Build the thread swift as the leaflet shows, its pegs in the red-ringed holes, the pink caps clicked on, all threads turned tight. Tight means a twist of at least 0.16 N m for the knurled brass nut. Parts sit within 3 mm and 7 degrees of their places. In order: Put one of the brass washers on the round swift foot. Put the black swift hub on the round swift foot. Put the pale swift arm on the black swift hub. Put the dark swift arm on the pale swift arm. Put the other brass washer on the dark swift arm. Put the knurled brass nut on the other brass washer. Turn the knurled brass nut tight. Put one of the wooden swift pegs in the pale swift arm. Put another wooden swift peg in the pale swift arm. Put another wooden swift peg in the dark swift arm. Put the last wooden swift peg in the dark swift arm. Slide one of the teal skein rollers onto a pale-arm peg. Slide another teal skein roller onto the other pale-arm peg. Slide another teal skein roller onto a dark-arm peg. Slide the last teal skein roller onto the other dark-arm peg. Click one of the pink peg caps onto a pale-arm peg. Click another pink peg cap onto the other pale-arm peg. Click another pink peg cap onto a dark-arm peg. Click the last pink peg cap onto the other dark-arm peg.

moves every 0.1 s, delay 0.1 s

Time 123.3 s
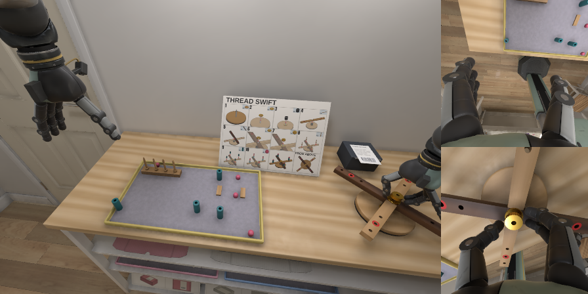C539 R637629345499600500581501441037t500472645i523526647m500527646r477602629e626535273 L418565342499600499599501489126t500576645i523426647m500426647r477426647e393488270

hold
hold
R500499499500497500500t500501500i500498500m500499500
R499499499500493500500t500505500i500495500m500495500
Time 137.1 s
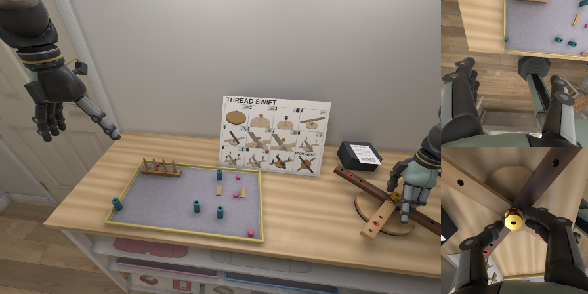C539 R636629346499600500488500401037t500472645i523526647m500527646r477601631e626535275 L418565342499600499599500489126t500576645i523426647m500426647r477426647e393488270

R500499496501447500500
R501499496501449500500e501502499
R501499497501459499500
R501499497500471500500
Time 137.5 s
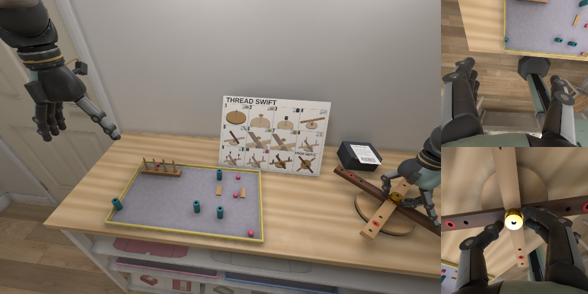C539 R637629345499600500563501422037t500472645i523526647m500527646r477601631e626535274 L418565342499600499599501489126t500576645i523426647m500426647r477426647e393488270

R500498498500484500500
hold
R499499499
R499499499500500500500
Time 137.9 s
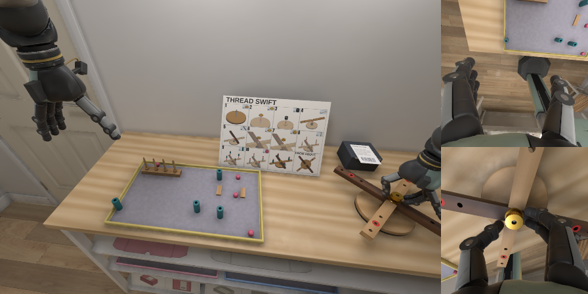C539 R637629344499600500582501443037t500472645i523526647m500527646r477601631e626534273 L418565342499600499599501489126t500576645i523426647m500426647r477426647e393488270

hold
Rt500502500i500498500m500499500r500502498
R499499499500496500500t500505500i500495500m500495500
R499499499500493500500t500509500i500491500m500492500e499503503
R500499499500492500500t500505500i500495500m500490500r500502498
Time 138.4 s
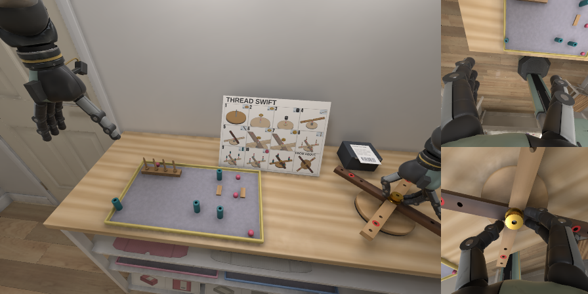C539 R637629344499600500583500445035t500473645i523524647m500526646r477601631e626534274 L418565342499600499599501489126t500576645i523426647m500426647r477426647e393488270

R500499498500493500500t500505500i500495500m500496500
Rt500505500i500496500m500502500e500504501
R499499499500501500500t500504499i500497499m500498499r500502498
R499499499500511500500t500507497i500495498m500494498r500499501
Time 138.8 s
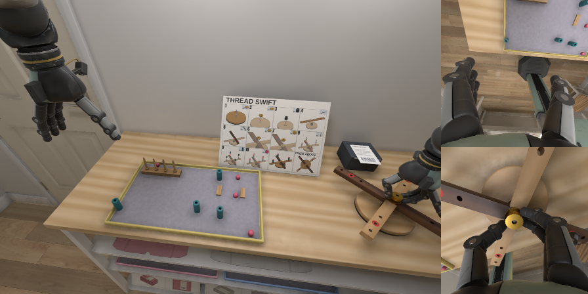C539 R637629344499600500588500453025t500479645i523518647m500521647r477600631e627535274 L418565342499600499599501489126t500576645i523426647m500426647r477426647e393488270

R499499500500523500500t500509496i500494497m500490497r500495504
R498499500500538500500t500506498i500496499m500492498r500493505
R498499501500549500500t500507498i500496499m500492498r500493506e499505504
R498499502500553500500t500508498i500495499m500491498r500493505
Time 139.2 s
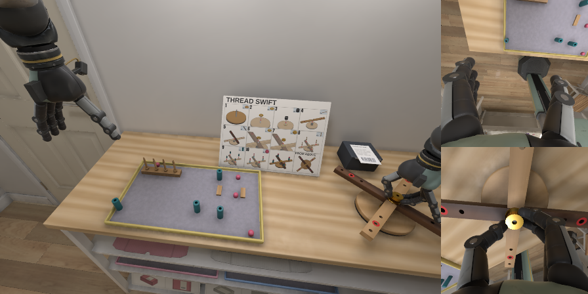C539 R637629345499600500567501426022t500481644i523516646m500520646r477596635e627537273 L418565342499600499599501489126t500576645i523426647m500426647r477426647e394488270

R499499502499554500500t500510496i500495498r500493504
R499499502499554500500t500511496i500494498m500490497r500494504
R500499501499555500500r500495503
R501499501500555500500r500494503e497502505
